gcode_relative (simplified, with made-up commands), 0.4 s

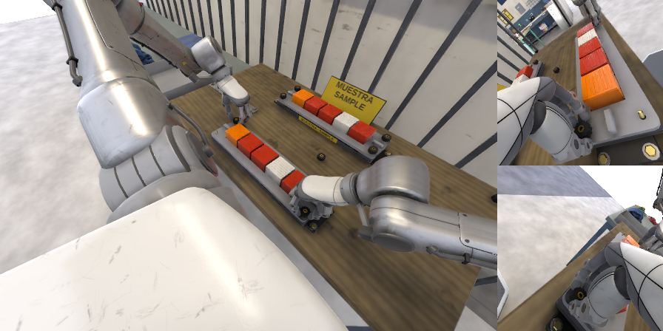R 336 186 910, 0 0 -100, -43 90 0, 16, tips 16 33 134, 25 64 135, 5 67 136, -11 46 60. L 368 603 910, 0 0 -100, -42 91 0, 26, tips 15 -29 134, 27 -72 136, 5 -70 135, -11 -46 61. Base. Head 58 52. Camera 94 68 1393, 32 53 -79, 85 -52 0

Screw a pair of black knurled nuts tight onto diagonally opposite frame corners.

T1 G91 G1 X0.0 Y0.0 Z0.0 A0.0 B0.0 C0.0 S1.8
T1 M100 (thumb) -1.0 0.1 0.0
T2 G91 G1 X-0.4 Y0.4 Z30.8 A-0.1 B0.1 C-0.1 S33.3
T2 M100 (thumb) 0.7 -1.1 0.1
T2 M100 (index) -0.1 1.1 0.0
T2 M100 (middle) 0.7 0.1 1.0
T2 M100 (ring) 0.1 1.2 6.8
